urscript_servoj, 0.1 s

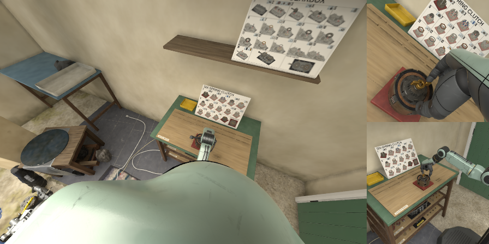R joints -6 -3 107 -1 -67 2, 528 59 124, 0 0 -100, 100 8 0, 31, tips 19 22 149, 20 92 151, 8 52 89, -13 48 80. Torso joints 810. Base. Camera 54 18 966, 53 25 -81, 43 -90 0
servoj([-0.1085, -0.0587, 1.8622, -0.0241, -1.1764, 0.0339])
rq_move(186)
set_thumb([0.019, 0.022, 0.149])
set_index([0.020, 0.092, 0.151])
set_middle([0.008, 0.052, 0.089])
set_ring([-0.013, 0.048, 0.080])
set_torso([0.810])
set_base([0.000, 0.000, 0.0000])

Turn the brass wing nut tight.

servoj([-0.0408, -0.0951, 1.9020, 0.0813, -1.1924, -0.1430])
rq_move(187)
set_thumb([0.019, 0.021, 0.149])
set_index([0.019, 0.091, 0.150])
set_middle([0.007, 0.052, 0.089])
set_base([0.000, 0.000, -0.0005])
